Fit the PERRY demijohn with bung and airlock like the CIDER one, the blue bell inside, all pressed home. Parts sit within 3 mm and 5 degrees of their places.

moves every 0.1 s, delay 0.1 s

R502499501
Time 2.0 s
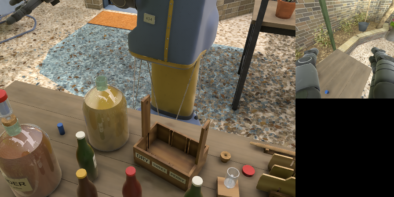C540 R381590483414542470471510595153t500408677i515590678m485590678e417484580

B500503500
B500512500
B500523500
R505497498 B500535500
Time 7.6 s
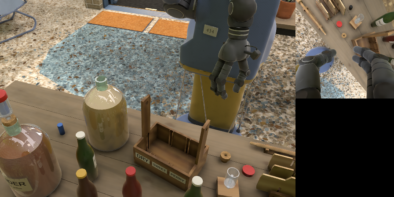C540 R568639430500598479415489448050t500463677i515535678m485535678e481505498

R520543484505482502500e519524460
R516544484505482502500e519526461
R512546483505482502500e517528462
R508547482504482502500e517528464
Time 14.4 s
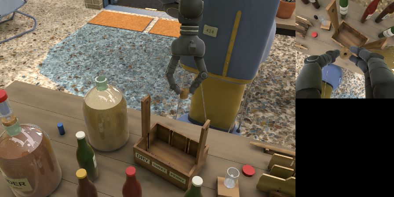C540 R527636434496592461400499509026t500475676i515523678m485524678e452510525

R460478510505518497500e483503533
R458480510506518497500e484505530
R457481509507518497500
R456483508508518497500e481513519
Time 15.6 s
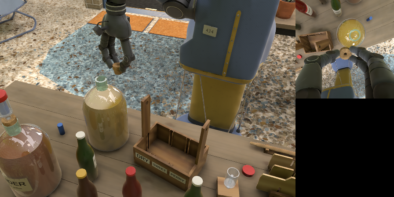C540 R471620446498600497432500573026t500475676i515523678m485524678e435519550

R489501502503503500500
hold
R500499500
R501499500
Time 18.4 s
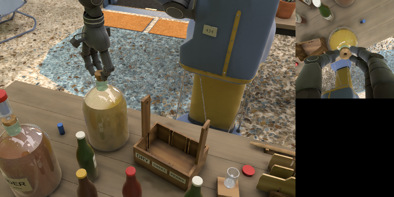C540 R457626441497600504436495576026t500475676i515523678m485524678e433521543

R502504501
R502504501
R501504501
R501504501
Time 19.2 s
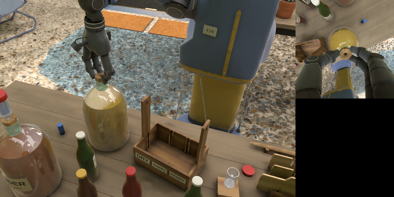C540 R457629441497600504436495577026t500475676i515523677m485524678e432523542

hold
hold
hold
R501499501500502500500t500509497i500494498m500493498
R501499501500509500500t500508498
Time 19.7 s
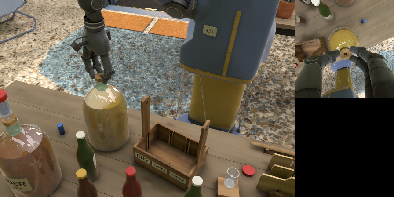C540 R457629441497600504436495577026t500475676i515523678m485524678e432523542

R501500501500516500500i500495499m500494498
R501500501500519500500t500507498
R501500500500519501500i500496499
R501500500500519501500m500494498
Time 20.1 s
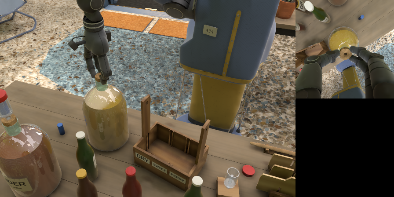C540 R457629441498600504449496586026t500475676i515523678m485524678e431525542

R501500500500519500500
R501500501500519500500t500506498m500495498
R500500501500518500500m500494498
R501500501500519500500i500497499
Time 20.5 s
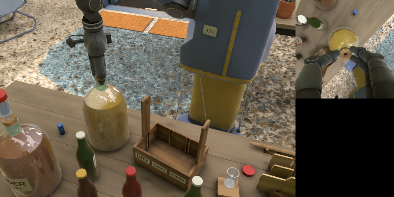C540 R457629441499600505475495597027t500475676i515523678m485525678e429527542

R502498501500499500500
hold
hold
hold
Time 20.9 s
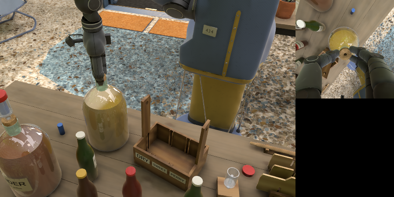C540 R457629441500600505483495598027t500474676i515522677m485524678e429528542

hold
Ri500498500m500495499
Rt500503499i500499500m500498500
Rt500499500i500501500m500501500
Rt500498500i500502500m500502500
Rt500497500i500503500m500503500
Rt500496500i500504500m500504500
Rt500496500i500506500m500504500
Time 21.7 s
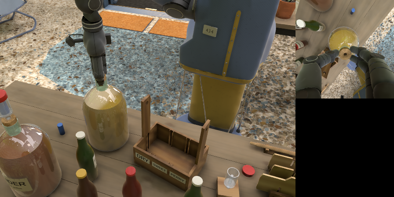C540 R457629441500600505483495598031t500472676i515524678m485526678e429528542

R501499500
hold
R501492500t500495500i500506500m500506500e506491502
R502482500t500495500e515480505
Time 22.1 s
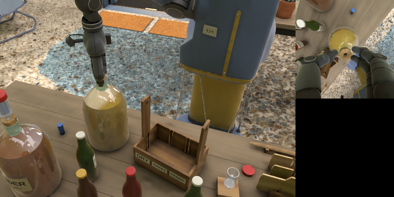C540 R457629441500600505483495598040t500468677i515530678m485530678e429528542

R513478496498497503500m500504500e518478503
R527483489495492506500e517482496
R539487482493488508500e518484488
R546489477493487508500e521484481
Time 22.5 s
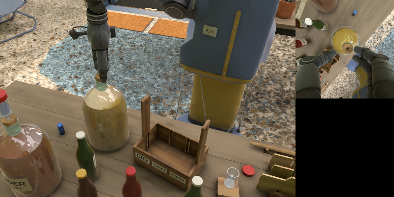C540 R461622439496600501478498598050t500463677i515535678m485535678e436519542

R551490475493488507500e523485477
R552491475494488506500e525486476
R551492475494488506500e526488475
R551493475494488506500e526489475
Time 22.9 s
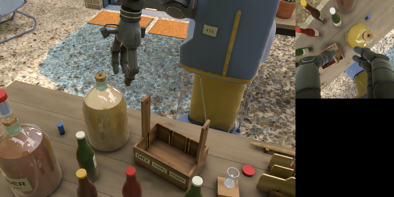C540 R481618428485598490460503592050t500463677i515535678m485535678e447511532

R551495475494488506500e527489474
R550496475494488505500e528490474
R551497475494487505500e528492475
R551498475494487505500e529494474
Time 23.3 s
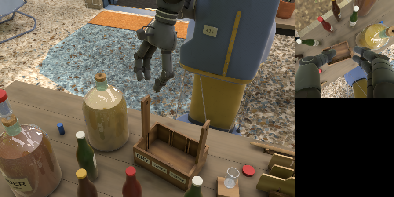C540 R502616416479595479444505583050t500463677i515535678m485535678e461505520

R551499475494486505500e524501470
R550500474494486505500
R549503474495486505500
R550505475495486504500
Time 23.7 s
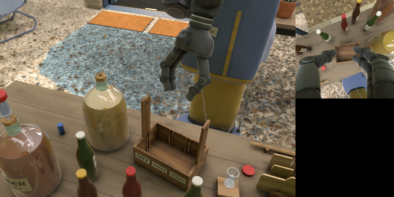C540 R523616404476591467428506570050t500463677i515535678m485535678e474503507

R550507475495485504500e529502474
R549509474495484504500e529503474
R547514474496484504500e527507473
R545519475496483504500e523511472
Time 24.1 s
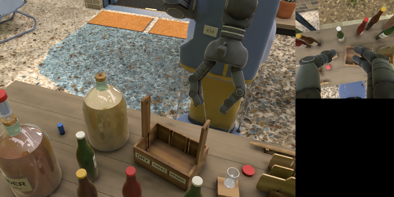C540 R544619392478587457415504552050t500463677i515535678m485535678e488503495

R543525476497483503500e518515471
R539530478498482502500e513519470
R531539482499482502500e504524470
R521546487500483501500e496528471
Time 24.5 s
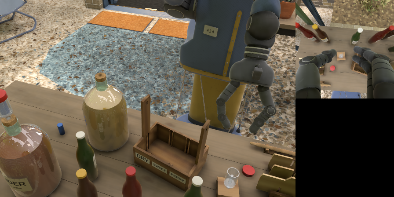C540 R562630381485585449404501529050t500463677i515535678m485535678e498509483

R511551493501486500500e489531473
R502551499502489499500e484532476
R496546503502492499500e483528481
R494538505501495499500
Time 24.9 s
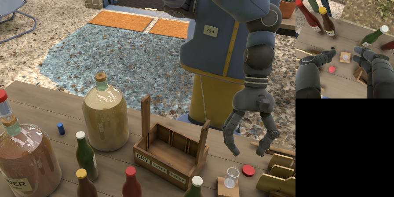C540 R569648376494586449401499510050t500463677i515535678m485535678e496520471

R495528505
R497518504
R499509503
R500503502501500500500
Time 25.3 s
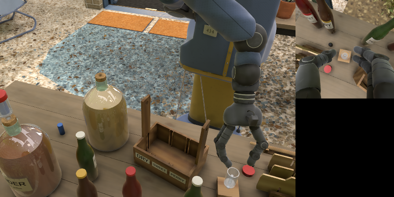C540 R566663378498586450400500504050t500463677i515535678m485535678e492528467

hold
hold
R501499500
hold
hold
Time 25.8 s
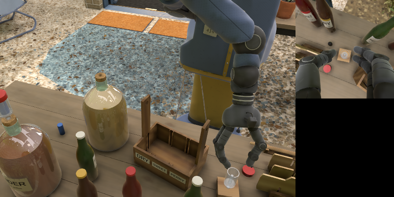C540 R566665378498587450400500504050t500463677i515535678m485535678e492528466

R500499500
hold
hold
R502507501
R502516501
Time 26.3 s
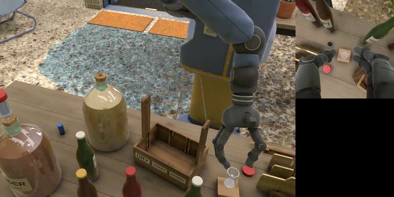C540 R566665378498587450400500504050t500463677i515535678m485535678e491528466

R502526500
R502530500499499501500t500503500i500497500m500497500e504519485
R502528501i500499500e504517486
R501522501i500498500e502515489
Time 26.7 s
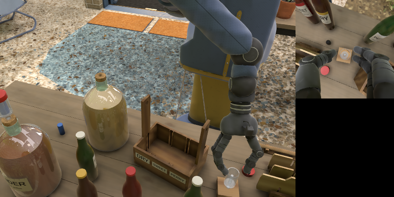C540 R566675378498587450400500504049t500464677i515535678m485535678e493534461

R501516501t500502499m500498499e500513491
R501512501t500505499i500496500m500496499e499511494
R501505500t500500501i500499500m500499500e499506497
Rt500499501m500501501
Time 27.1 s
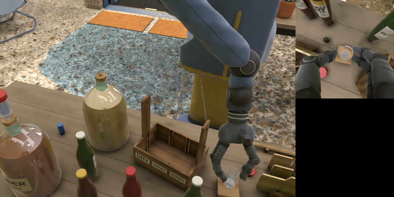C540 R566683378498586450400499504042t500468676i515532678m485531678e493539458

hold
Rm500501500
Rt500505500i500497501m500495500
Ri500496501
Rt500506500i500495500m500495500
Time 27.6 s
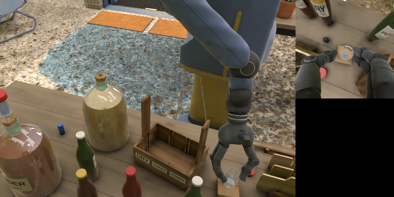C540 R566684378498586450400499504041t500468677i515531678m485531678e494539458

Rt500506500i500494500m500494500
Rt500502500i500494500m500499500
Ri500499500m500499500
Rt500517494i500488496m500487496
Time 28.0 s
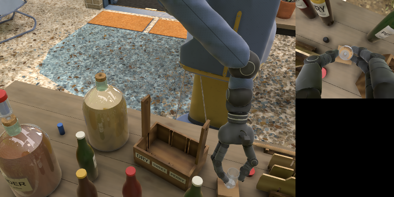C540 R566684378498586450400499504032t500473677i515526679m485527679e494539458

Rt500534484i500476490m500474490
Rt500543475i500467484m500465484
Rt500541476i500467485
R501497501t500541477i500466485m500464484
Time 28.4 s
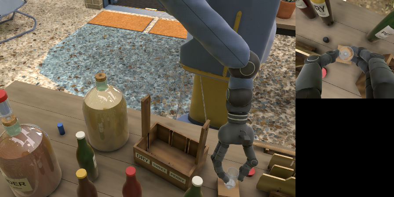C540 R566684378498586450400499504027t500476676i515525678m485526678e494539458

R501490501t500540478
R501481501
R502473501
R504467502501500500500
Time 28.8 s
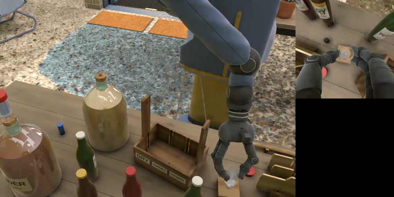C540 R566680378498586450400499504027t500477675i515525678m485526678e493537460

R507458506502500500500e500475518
R510451511502501500500e503470522
R511449518502502500500e502469525
R509451524502502500500e500470527
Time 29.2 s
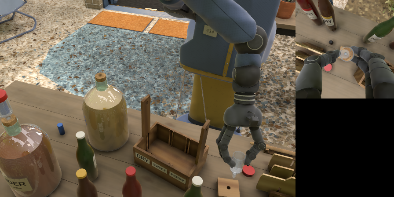C540 R568663381498587451400500504027t500477675i515525678m485526678e493526468

R503452528502503500500e496470530
R496454531502504500500e491472532
R488458533502504500500e485475535
R480462534502505500500e481477538
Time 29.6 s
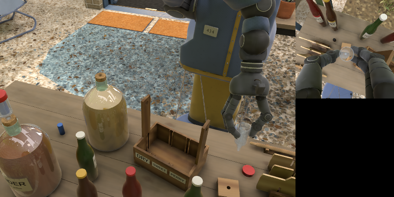C540 R569643393496588453400500508027t500477675i515525678m485526678e492513481

R473465534502506500500
R468468532501506501500
R465472530501506501500
R462474529501507501500e472490541
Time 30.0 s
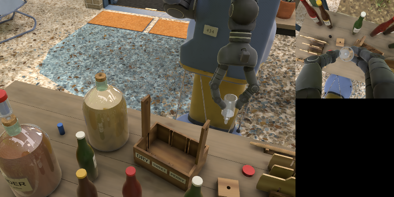C540 R560629405494589455401500515027t500477675i515525678m485526678e483504499

R458476528501507501500e471492543
R457478527500507501500e469495543
R455480525500507500500e469498542
R454482525501507501500e469501542
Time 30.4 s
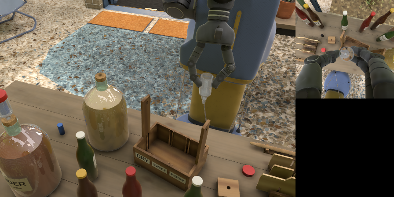C540 R541617419488589455403500525027t500477675i515525678m485526678e471500518

R453483524500507501500e470504541
R453485523500507501500e471506542
R452486522500508501500e472508541
R451487522500508501500e473510540
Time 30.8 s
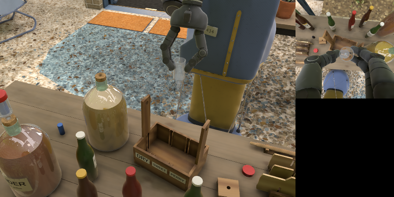C540 R521610430484588456406500534027t500477675i515525678m485526678e458501537

R451488522500508501500e473511539
R451490521500508501500e474513538
R450492521499508502500e475516537
R450493520499508502500e476518536
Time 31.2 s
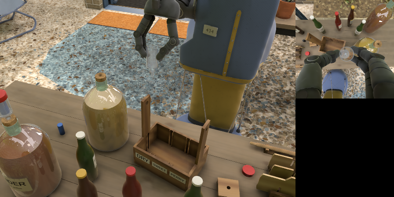C540 R499606440480588458410501544027t500477675i515525678m485526678e447506554

R451494520499509501500e478518533
R454497520500509501500e480518530
R461500517500508502500e483516524
R469502514499507502500e487514518
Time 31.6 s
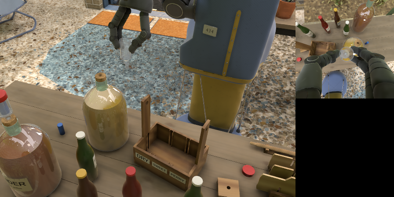C540 R478604449474587459416501555027t500477675i515525678m485526678e438513570

R478502510499506502500
R487501507500504501500t500539479m500464483
R494500504
R499499502
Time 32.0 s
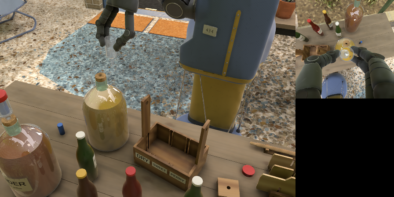C540 R468605453470587460421501561027t500477675i515525678m485526678e434517575

R501499501500501501500
hold
hold
R498499495501500500500
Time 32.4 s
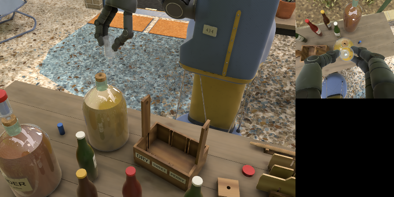C540 R467605454469587461422500562027t500476675i515525678m485526678e434517575

R494499489502500500500
R491500483503500500500
R489500480503500500500e500500486
R488499480503500500500e501500486
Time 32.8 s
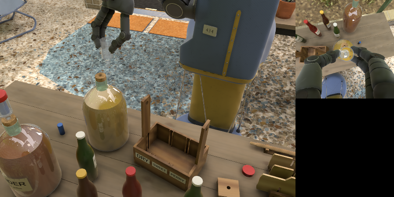C540 R464605450469588463422498562027t500476675i515525678m485526678e434517571

R490499483503500500500e500501486
R493501489e498502489
R497503493e497503494
R500503497500500501500
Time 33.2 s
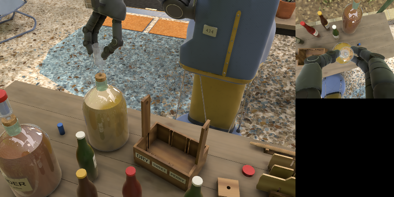C540 R459606442470590468421496562027t500476675i515525678m485526678e435516565

R501503500
R502503501
R502503501
hold
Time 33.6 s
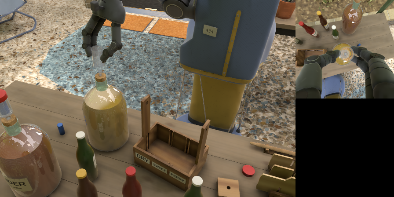C540 R458608442469590468421495562027t500476675i515525678m485526678e435516563

R501499500
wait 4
R502498501
hold
hold
hold
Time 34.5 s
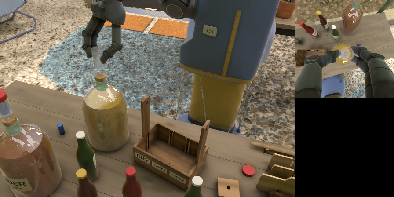C540 R458609442469590468421495562027t500476675i515525678m485526678e435517563

R502500501
R502502501
R502504500
R502505500
R502505500
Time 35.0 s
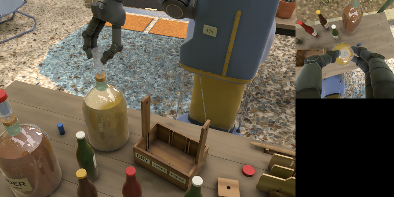C540 R458610442469589468422495562027t500476675i515525678m485526678e434517562

R502504501
R502504501
R502504501
R501505500
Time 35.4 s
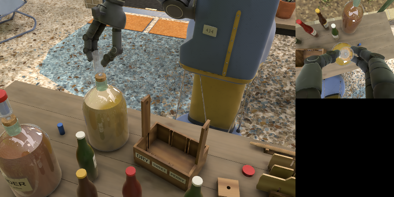C540 R458613442469589468422495562027t500476675i515525678m485526678e434518562

R501505500t500538480i500466484m500463483
R502507500
R501509500
R500511500t500541477i500467486m500465485
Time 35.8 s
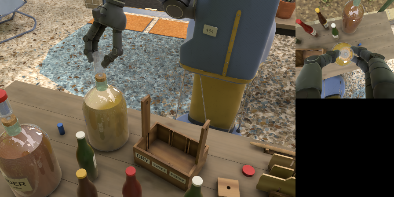C540 R459614442469589467422495562027t500476675i515524677m485526678e433518561

R501512500500500499500
R501514500e495507499
R501499500e497503502
hold
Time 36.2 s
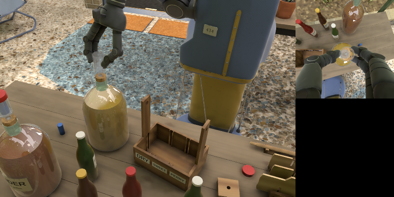C540 R459614442469589467422496562026t500478675i515526677m485527678e433519561

hold
hold
hold
hold
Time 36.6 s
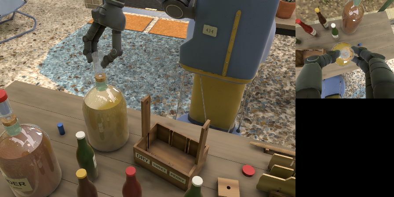C540 R458614442469589468422495562027t500477675i515526677m485527678e433519561

R502498501500500500500
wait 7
Rt500529486i500475491m500474490
Rt500509497i500492498m500492498
Rt500499500i500501500m500501500
Rt500498500i500502500m500502500
Rt500497500i500502500m500503500
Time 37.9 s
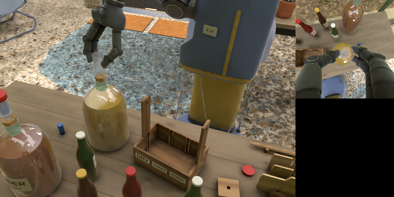C540 R458614442469590468422495562029t500476675i515527678m485527678e433518561

Ri500502500m500503500
hold
Rm500501500
R502497501
R504491504t500497501m500499500
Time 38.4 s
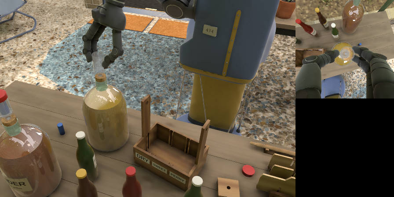C540 R458614442469590468422496562036t500473675i515530678m485532678e433518561

R507484509499499500500t500496501
R508474516497498501500
R503469522496498502500t500499501
R488473529495497502500t500507499i500495499m500495499e488515548
